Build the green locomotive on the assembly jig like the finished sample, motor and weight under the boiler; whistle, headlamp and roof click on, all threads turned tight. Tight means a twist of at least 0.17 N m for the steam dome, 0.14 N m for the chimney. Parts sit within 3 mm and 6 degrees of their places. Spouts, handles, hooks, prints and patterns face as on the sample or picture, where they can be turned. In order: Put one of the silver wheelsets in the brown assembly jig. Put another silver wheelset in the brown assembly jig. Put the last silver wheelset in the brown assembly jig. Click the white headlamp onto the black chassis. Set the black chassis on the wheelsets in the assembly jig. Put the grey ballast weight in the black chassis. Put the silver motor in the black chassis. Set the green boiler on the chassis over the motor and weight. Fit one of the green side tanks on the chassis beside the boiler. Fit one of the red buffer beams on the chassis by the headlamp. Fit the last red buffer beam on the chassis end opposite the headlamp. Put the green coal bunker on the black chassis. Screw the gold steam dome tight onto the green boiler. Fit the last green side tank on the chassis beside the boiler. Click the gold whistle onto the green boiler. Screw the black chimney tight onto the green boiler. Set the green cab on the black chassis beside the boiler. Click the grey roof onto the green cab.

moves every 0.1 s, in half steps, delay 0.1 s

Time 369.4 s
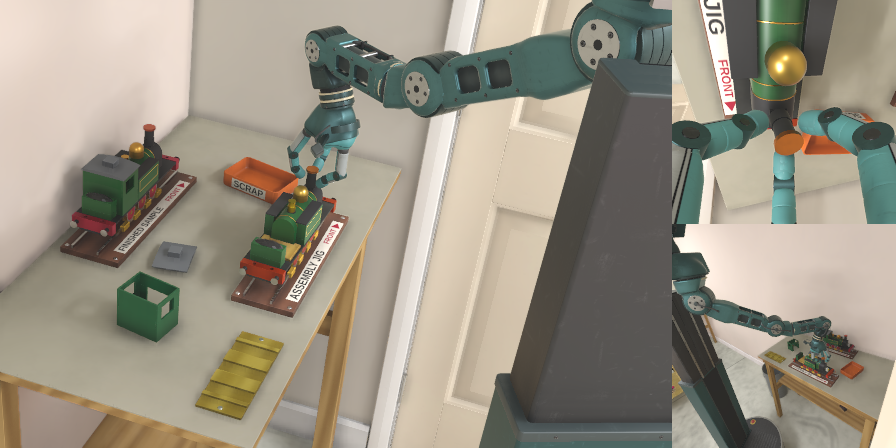C532 R518718647477596515420472553029t500477653i519511653m480512653e559646598

R501498504500384500500
R500500503500384500500
R498500501502384499500
R498500501502384499500
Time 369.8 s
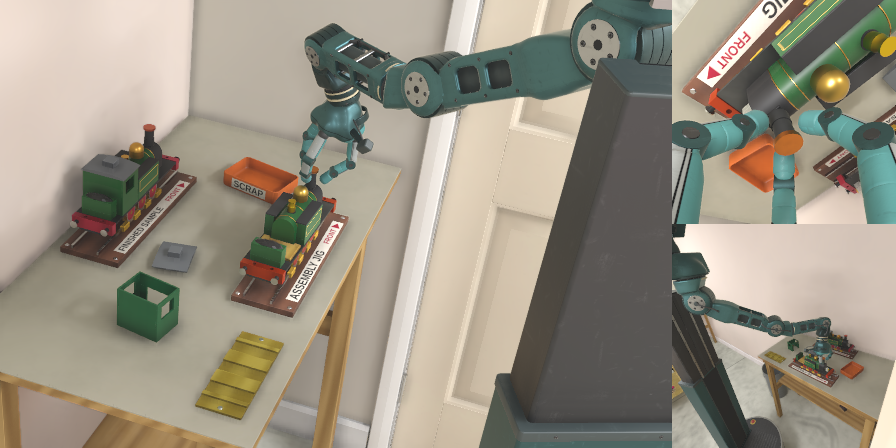C532 R518717648474596491410472467029t500477653i519511653m480512653e559646598

R498500501502384499500
R497500503500388500500
R497500503500412500500
R500500503500440500500
